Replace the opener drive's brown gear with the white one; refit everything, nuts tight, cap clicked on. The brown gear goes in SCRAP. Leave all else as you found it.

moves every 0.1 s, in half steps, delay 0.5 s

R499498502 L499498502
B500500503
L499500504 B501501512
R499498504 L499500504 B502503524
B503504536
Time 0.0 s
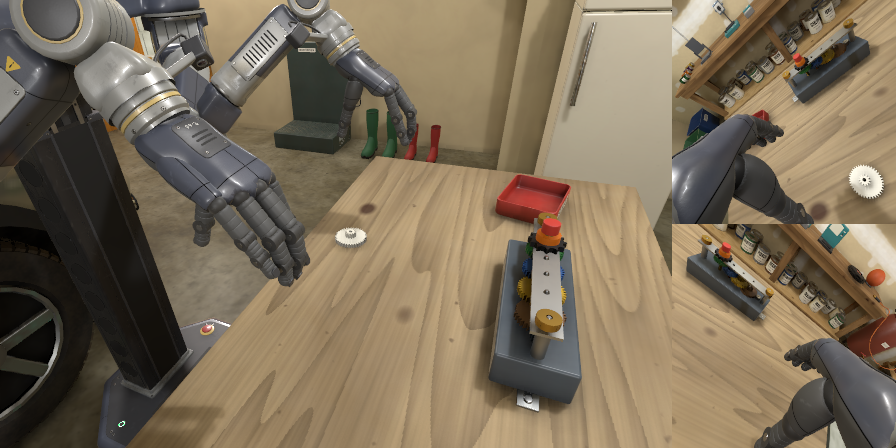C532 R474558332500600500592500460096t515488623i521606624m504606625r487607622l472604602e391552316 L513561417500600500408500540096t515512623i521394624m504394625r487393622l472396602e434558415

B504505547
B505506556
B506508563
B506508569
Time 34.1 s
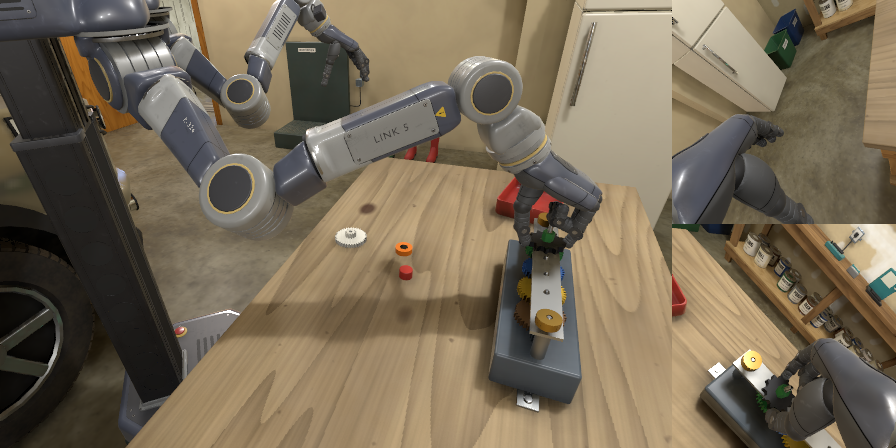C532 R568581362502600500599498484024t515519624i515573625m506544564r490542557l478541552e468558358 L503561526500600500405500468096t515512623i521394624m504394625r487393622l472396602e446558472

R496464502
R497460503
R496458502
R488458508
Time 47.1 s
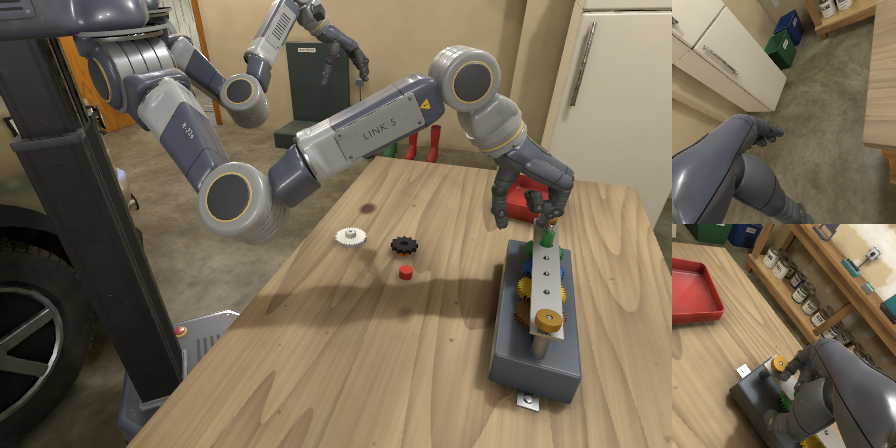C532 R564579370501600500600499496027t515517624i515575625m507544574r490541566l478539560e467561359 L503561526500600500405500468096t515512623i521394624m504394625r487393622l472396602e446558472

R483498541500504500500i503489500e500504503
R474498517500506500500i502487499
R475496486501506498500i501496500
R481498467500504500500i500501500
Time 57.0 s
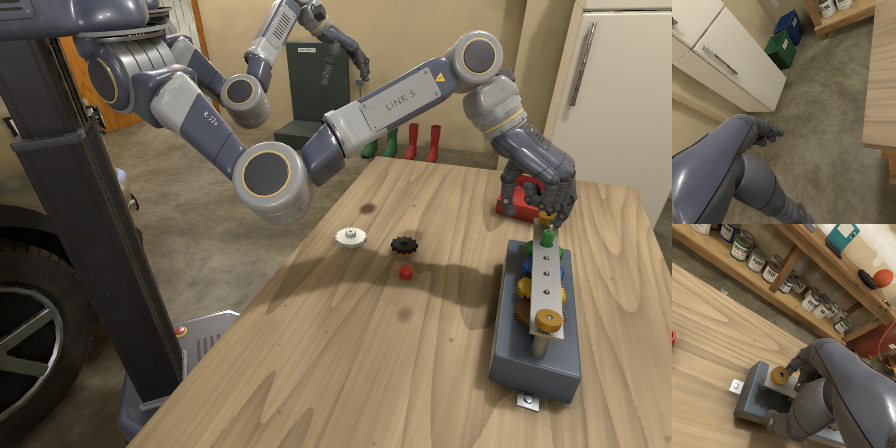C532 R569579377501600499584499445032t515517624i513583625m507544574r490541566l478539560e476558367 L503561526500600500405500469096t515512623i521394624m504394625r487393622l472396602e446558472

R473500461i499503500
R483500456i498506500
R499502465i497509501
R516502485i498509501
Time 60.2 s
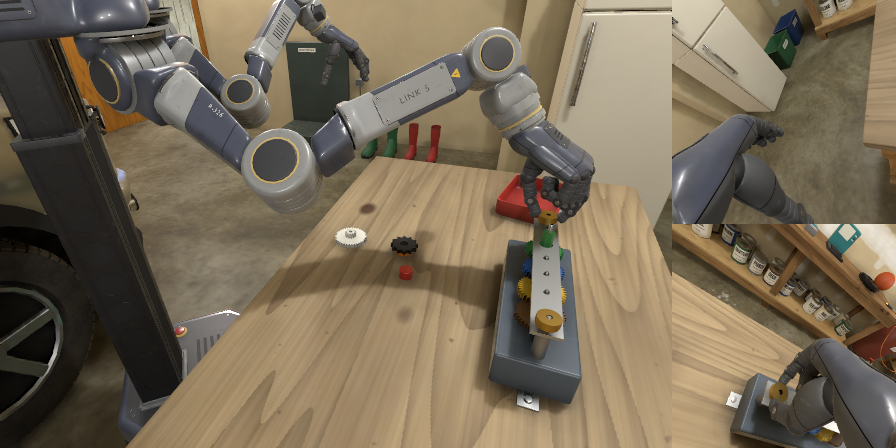C532 R573578375501600499584499446009t516530623i516565624m507544567r490540559l479539554e479555369 L503561527500600500405500468096t515512623i521394624m504394625r487393622l472396602e447558472

R497498500498496499500t500511497i502489497r500501499l500501499
R497498500498480499500t500512497i502488497r500501499l500501499
R497498500500466500500t500511497i501489497
R497498500500460500500t500513497i501488497r500501499
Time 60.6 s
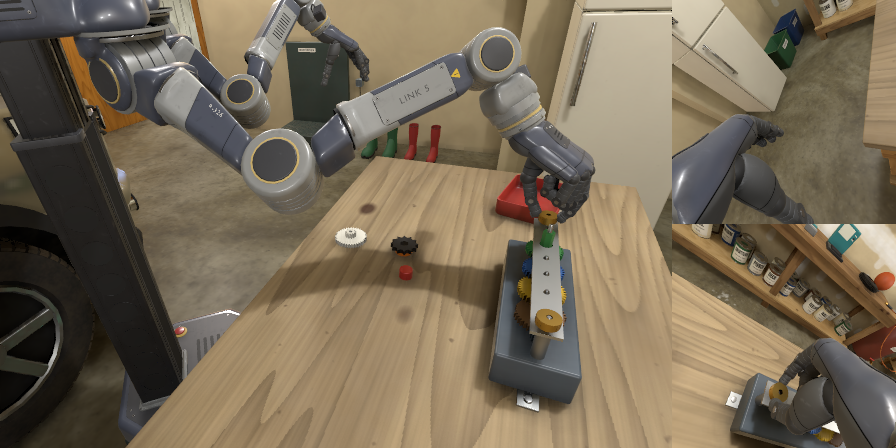C532 R573578375501600499584499446009t516531623i515565624m507544564r490541557l479540552e479555369 L503561527500600500405500468096t515512623i521394624m504394625r487393622l472396602e447558472

R498496499500464500500t500513496
R497494500500480500500t500514496i502487496
R497494500
R497490500t499513496i502488496
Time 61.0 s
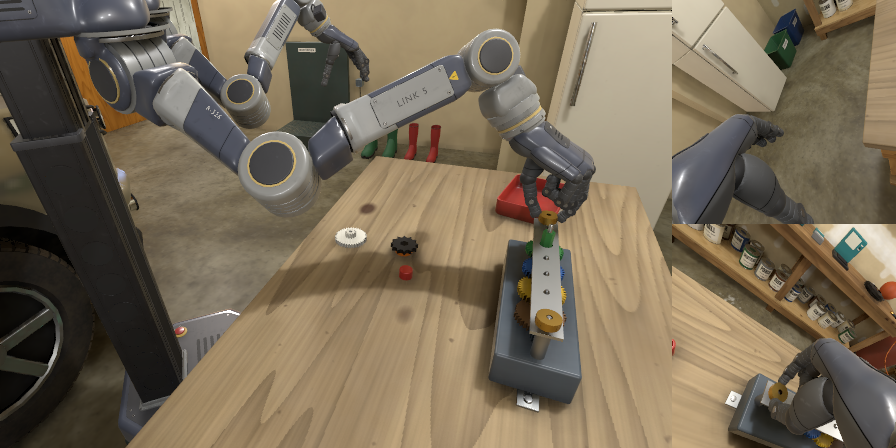C532 R573578375502600499589498455009t516531623i516564625m507545563r490542556l478542551e478555368 L503561527500600500405500468096t515512623i521394624m504394625r487393622l472396602e447558472

R497490500t499508498i501493498
R497492500t498505499i500496499
Rt499505499m500500501r500500501l500500501
R499496502
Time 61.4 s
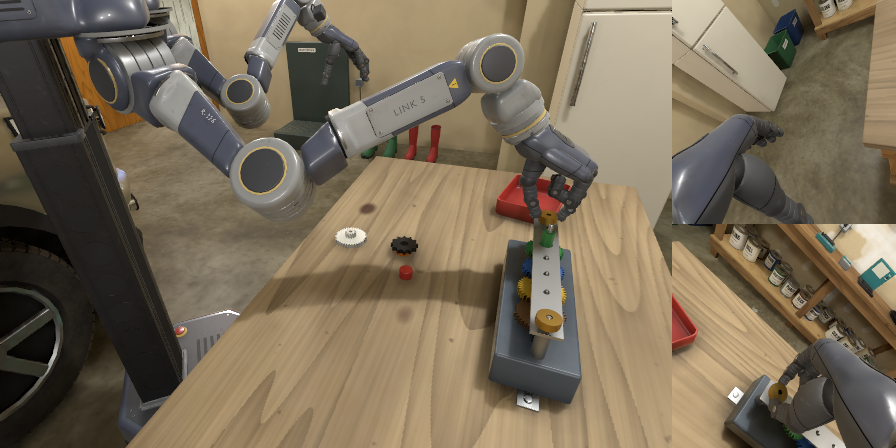C532 R573578375501600499596499473009t516531624i515564625m507545563r490543556l478542551e476556365 L503561526500600500405500468096t515512623i521394624m504394625r487393622l472396602e447558472

Ri501495499
R499492502
R497480500
R487470502
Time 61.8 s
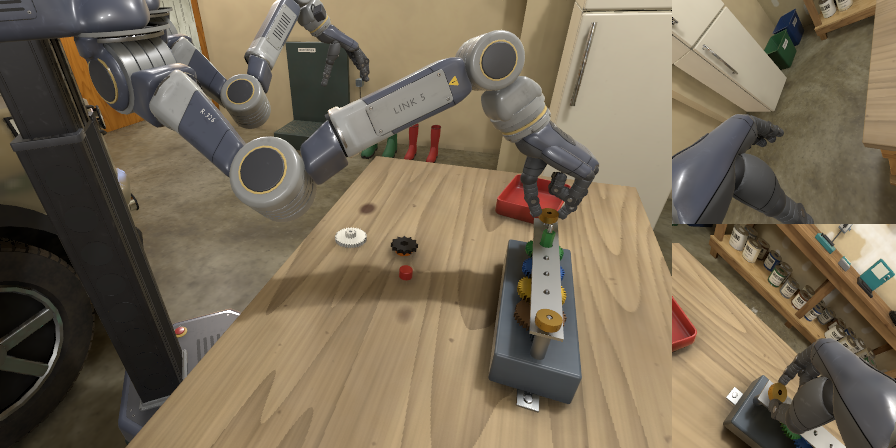C532 R573577374501600499596498473010t515530624i515565625m507545563r490543556l478542551e476556365 L503561526500600500405500468096t515512623i521394624m504394625r487393622l472396602e447558472

R464472505500504500500
R440488508500508500500e470518477
R421520511500510500500t501507498i501494498m500500501
R413546512500512500500t501509498i501492498
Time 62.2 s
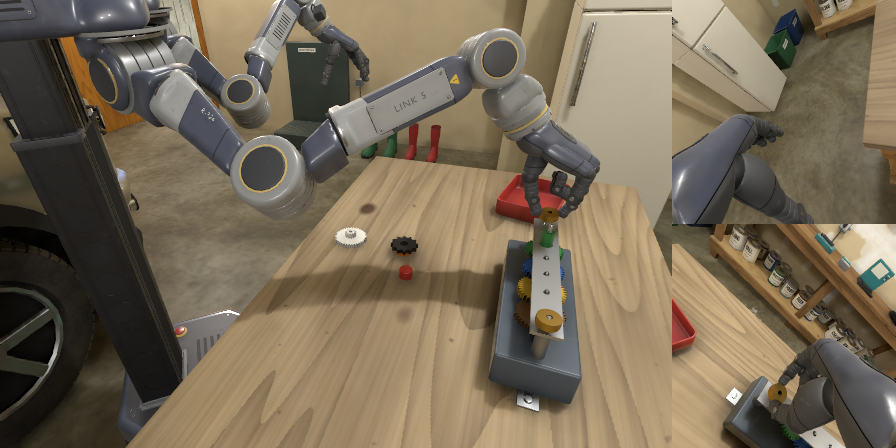C532 R574576374501600499596499473010t515530624i516565625m507545564r490543557l478542552e476555365 L503561526500600500405500468096t515512623i521394624m504394625r487393622l472396602e447558472

R413560512500514500500t501510498i501491498m500500499
R421566511500514500500t501512497i501489497
R437578509502510501500t501513496i502487496r499500499l501500499e439562506
R454586507e445554511
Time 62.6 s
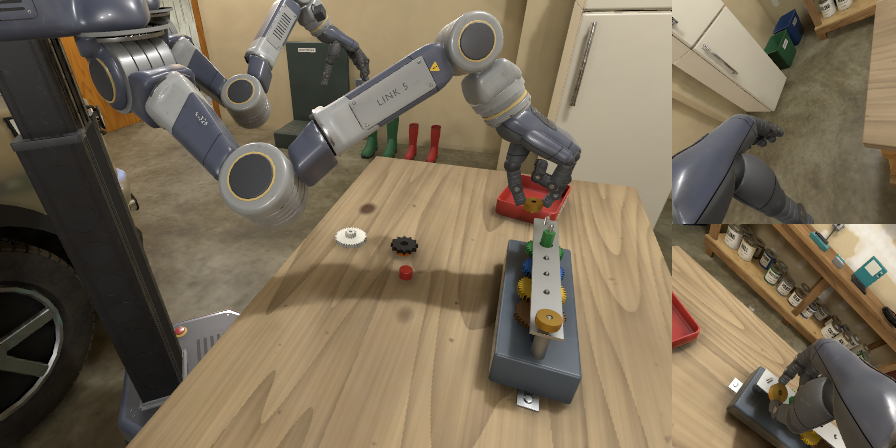C532 R565573375502600499595498470010t515530624i516565625m507545564r490543557l478542552e473556362 L503561526500600500405500468096t515512623i521394624m504394625r487393622l472396602e447558472

R475578505t500508498i501492498r500501499e457544516
R489562504t500505499i500494499e473530516
R496540502m500500501r500500501l500500501e486516509
R497522500
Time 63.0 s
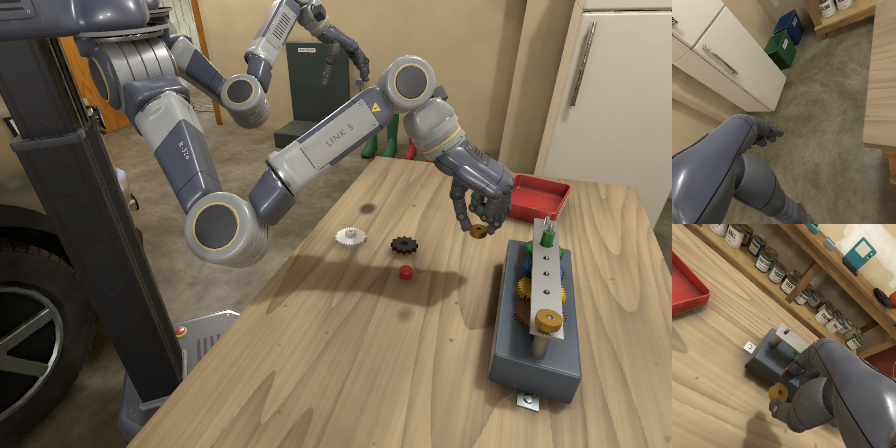C532 R548586377503600499592497460009t515531624i515565625m507545563r490543557l478542552e460571361 L503561526500600500405500468096t515512623i521394624m504394625r487393622l472396602e446558472

hold
Rt500507498i501493498
Rt501509497i502491497
Rt501510497i502489497r500500499
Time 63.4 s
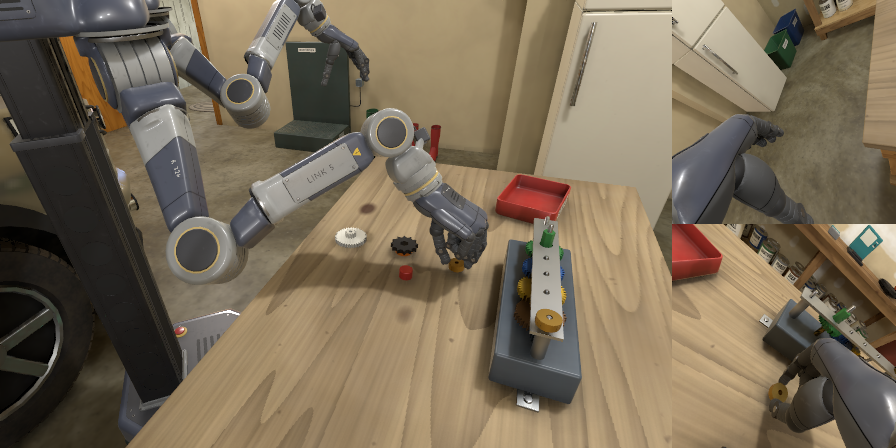C532 R543602378502600500591498460010t515531624i515565625m507545563r490543556l478542551e450581363 L503561526500600500405500468096t515512623i521394624m504394625r487393622l472396602e447558472

Rt500507498i501493498
R497498503t500501500i500499500r500500499
Rt500499500i500501500r500500501
R499496502t500497500i500503500
R497492500t500496500i500504500
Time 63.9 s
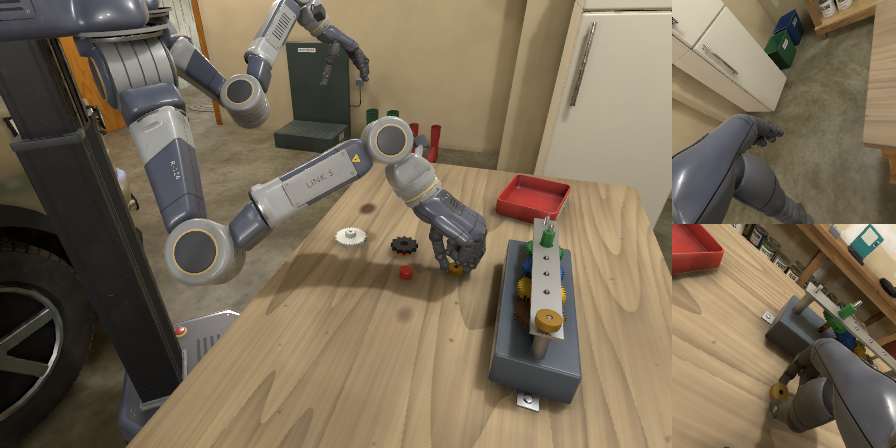C532 R543604378502600499591498460009t515531624i515565625m507545564r490543557l478542552e449582364 L503561526500600500405500468096t515512623i521394624m504394625r487393622l472396602e447558472

R497476500t500496500i500504500
R498454499t500496500m500499503r500500502l500499501
R499426492t500497500m500499506r500498504l501497503
R501410477500502500500t500497500r500500504l500499503e532454475
R506414457500510500500m499500506r500498506l500499502e529448472
R508430436500518500500m499500505l500500502e524452476
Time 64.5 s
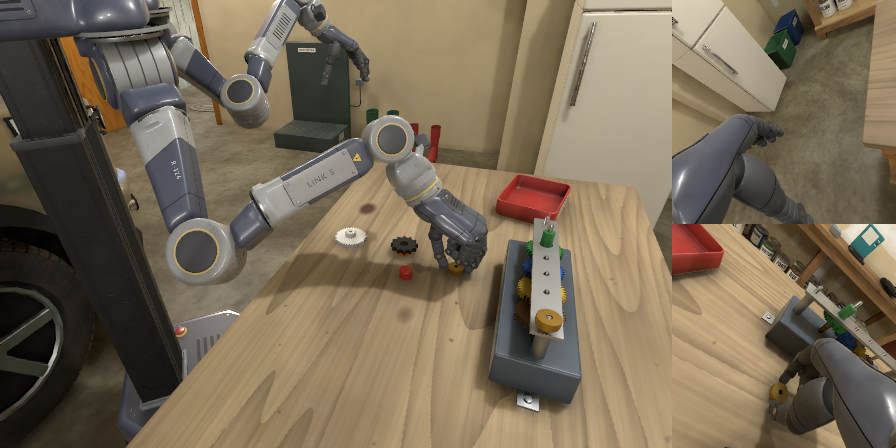C532 R543603378502600500591498460013t515528624i515568625m507545564r490543557l478542552e449582364 L503561526500600500405500468096t515512623i521394624m504394625r487393622l472396602e447558472

R510446416500524500500m500500502e518458479
R512458404500526500500m500500502r500500502l501500502e514462481
R513462400500526500500e511462481
R514464398498526499500l500500502e514458483
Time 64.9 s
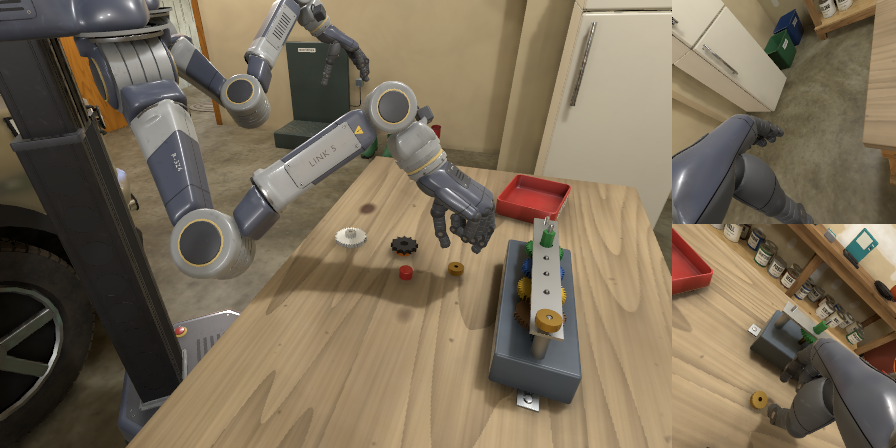C532 R544589375502600500591498459018t515524624i515570625m507544569r490541561l478540554e454576360 L503561527500600500405500468096t515512623i521394624m504394625r487393622l472396602e447558472

R514464398498526499500m500500501l500500502e516456485
R513470403498524499500e518458489
R511486411498522499500e517466493
R509508428498520499500l501500501e511480499
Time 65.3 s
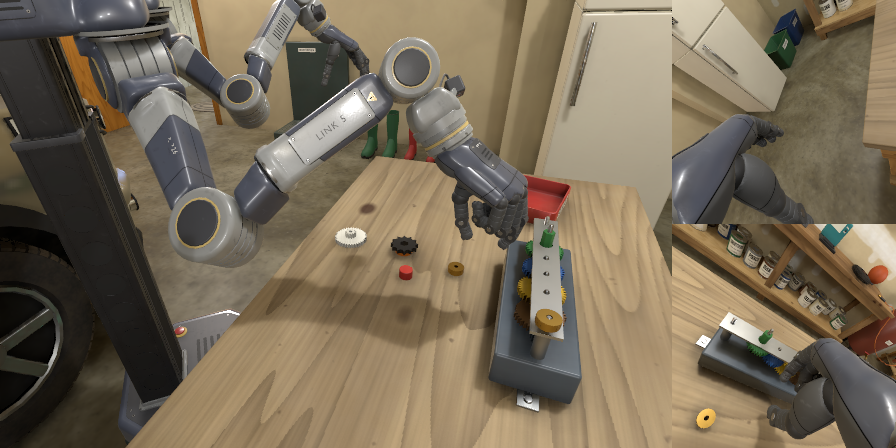C532 R546577358501600500583499445019t515523624i515571625m506544573r490540565l478540556e458566355 L503561526500600500405500468096t515512623i521394624m504394625r487393622l472396602e446558472

R504536459
R499550486
R497542497
R499520502
